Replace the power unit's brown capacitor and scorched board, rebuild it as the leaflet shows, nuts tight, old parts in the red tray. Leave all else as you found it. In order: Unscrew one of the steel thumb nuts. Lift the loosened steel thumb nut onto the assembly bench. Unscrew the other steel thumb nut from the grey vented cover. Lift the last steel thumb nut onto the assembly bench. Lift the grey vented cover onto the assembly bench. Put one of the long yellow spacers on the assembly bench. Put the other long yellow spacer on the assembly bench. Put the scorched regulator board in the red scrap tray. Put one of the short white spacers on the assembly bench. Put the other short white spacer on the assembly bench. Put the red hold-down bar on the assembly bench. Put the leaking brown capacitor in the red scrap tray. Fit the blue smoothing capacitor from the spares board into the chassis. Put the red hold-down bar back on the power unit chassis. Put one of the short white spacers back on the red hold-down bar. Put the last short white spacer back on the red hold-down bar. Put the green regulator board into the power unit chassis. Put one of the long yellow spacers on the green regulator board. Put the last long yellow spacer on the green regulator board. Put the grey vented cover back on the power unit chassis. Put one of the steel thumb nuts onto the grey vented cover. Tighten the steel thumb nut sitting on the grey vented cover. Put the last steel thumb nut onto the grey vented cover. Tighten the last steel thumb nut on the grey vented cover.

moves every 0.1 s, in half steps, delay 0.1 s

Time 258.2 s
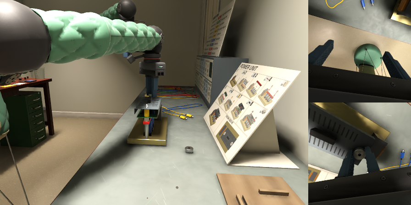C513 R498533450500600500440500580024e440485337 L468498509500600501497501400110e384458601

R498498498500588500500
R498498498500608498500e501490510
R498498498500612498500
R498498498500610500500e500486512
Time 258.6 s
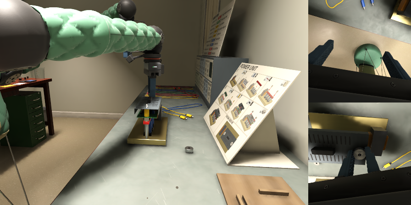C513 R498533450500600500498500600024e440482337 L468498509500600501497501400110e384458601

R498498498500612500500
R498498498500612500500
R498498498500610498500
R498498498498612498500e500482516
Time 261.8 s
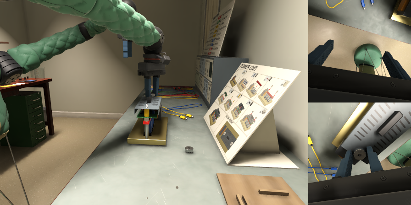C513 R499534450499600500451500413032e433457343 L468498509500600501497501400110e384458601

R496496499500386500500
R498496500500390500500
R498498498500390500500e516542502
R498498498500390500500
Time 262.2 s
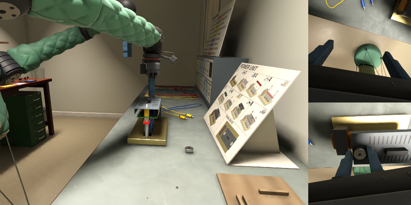C513 R498534450500600499521499402032e435463341 L468498509500600501497501400110e384458601

R498498498502388500500
R498496498502390500500e516538504
R498498498500388500500
R498496500500388500500
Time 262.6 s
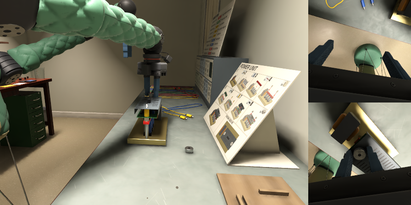C513 R498534450500600500585500448032e437470339 L468498509500600501497501400110e384458601

R496498497500390500500
R498498498500388500500e511532506
R498498498500388500500
R498496500500390500500
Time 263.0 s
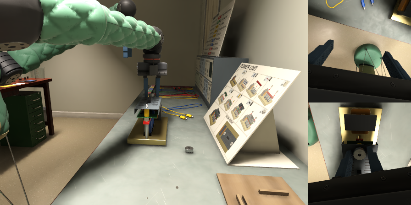C513 R498534450500600499596500528032e438475338 L468498509500600501497501400110e384458601

R496498499500388502500
R498496498500386500500e509528507
R498498498500386500500
R498496498500388500500
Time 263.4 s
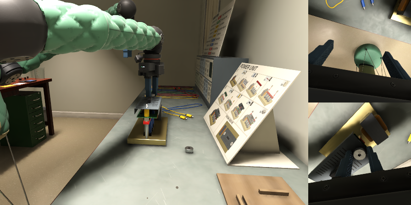C513 R498534450500600499546500589032e439480338 L468498509500600501497501400110e384458601

R496498499500390502500
R498498498500390500500e508524511
R498498498500396500500
R498494498500432500500
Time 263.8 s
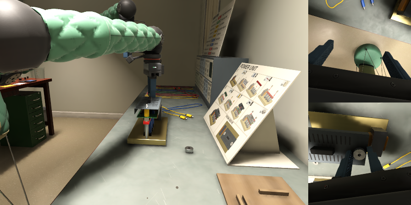C513 R499534450500600500458500591032e440485337 L468498509500600501497501400110e384458601

R496496499500474500500
R496498497500496500500
R498498498
hold
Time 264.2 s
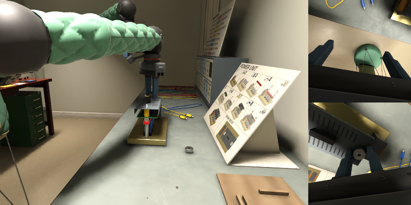C513 R498534450500600500440500580032e440486337 L468498509500600501497501400110e384458601

hold
hold
R496496497500500500489
hold
hold
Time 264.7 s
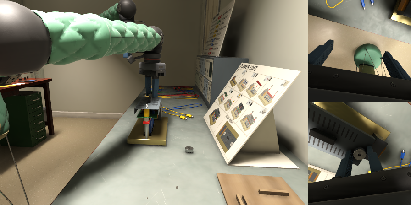C513 R498534450500600499440500580026e440486337 L468498509500600501497501400110e384458601

hold
R498498498500524500500
R498498498500568500500
R498498498500600498500e502490512
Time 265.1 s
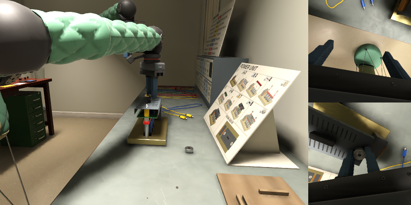C513 R498534450500600499451500587024e440485337 L468498509500600501497501400110e384458601

R498498498500612498500
R498498498500610498500
R498498498500610500500e500488512
R498498498500614500500
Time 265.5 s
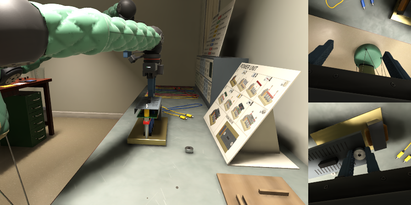C513 R498534450500600500528500596024e440482337 L468498509500600501497501400110e384458601

R498498498500614500500
R498498498500610498500
R498498498498610498500e500480516
R498498498498612500500
